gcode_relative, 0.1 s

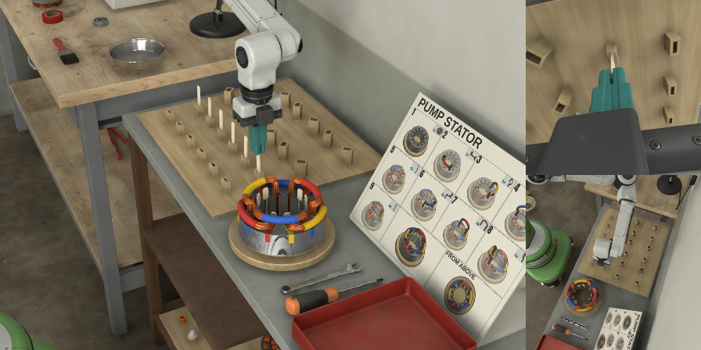R 654 -198 99, 0 0 -100, -99 11 0, 2. Base. Camera -132 -1470 1007, 44 71 -55, 84 -54 -1

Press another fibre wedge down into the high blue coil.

G91 G1 X-0.4 Y-1.0 Z19.5 A0.0 B0.0 C0.0 S0.0
